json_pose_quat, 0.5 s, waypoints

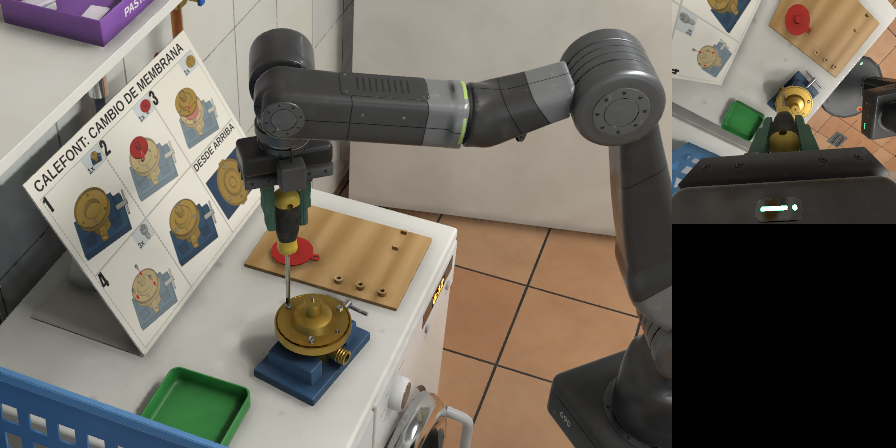R 545 -254 245, 0 0 -100, -99 13 0, 31. Camera 923 725 1152, -31 -68 -66, -91 40 1
{"arm": {"position": [0.545, -0.254, 0.245], "rotation": [0.001, 0.660, -0.751, -0.002], "gripper": 0.031}}

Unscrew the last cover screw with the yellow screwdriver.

{"arm": {"position": [0.545, -0.253, 0.245], "rotation": [0.001, 0.124, -0.992, -0.003], "gripper": 0.022}}
